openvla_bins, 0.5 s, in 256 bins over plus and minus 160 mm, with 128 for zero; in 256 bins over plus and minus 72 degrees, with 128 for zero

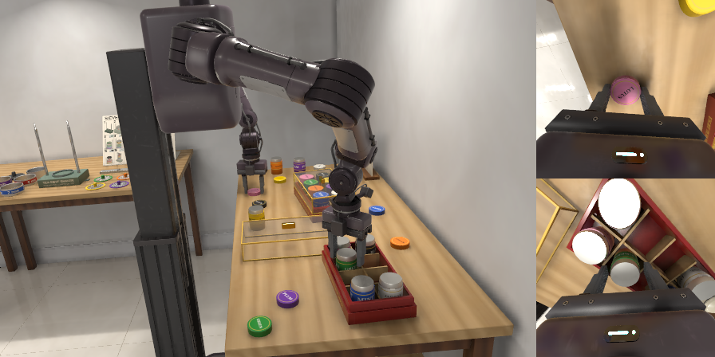R 195 193 1055, 7 94 34, 76 17 -63, 64. L -55 47 1682, 7 94 33, 98 0 -22, 53. Base. Camera 613, -7 -94 -33

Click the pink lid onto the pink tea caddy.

130 107 120 128 127 128 168 133 114 108 128 125 127 100 128 128 128
